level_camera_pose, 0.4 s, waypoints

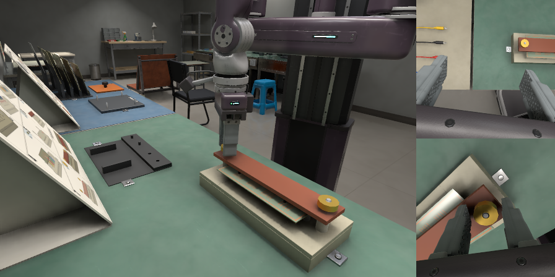R 46 231 505, 0 100 0, -12 0 99, 41. L 392 -27 261, -51 82 -28, -47 0 88, 94. Base. Camera 324, 1 39 92, 100 -2 0
R512558376500600500488500599041 L598493315449582472453500588094 B500500500

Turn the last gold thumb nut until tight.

R511558376500600500489500599022
